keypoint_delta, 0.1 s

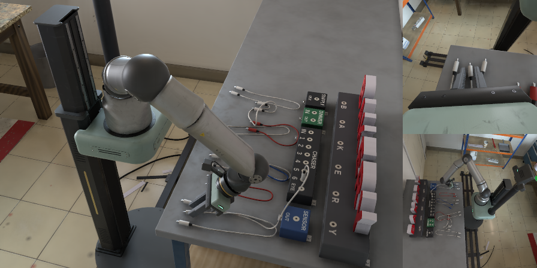R -55 921 765, -70 71 3, 5 0 100, 21. Base. Camera 1764, -2 65 76, 100 4 0

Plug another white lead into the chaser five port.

R499506501500501504499501495 B500500500
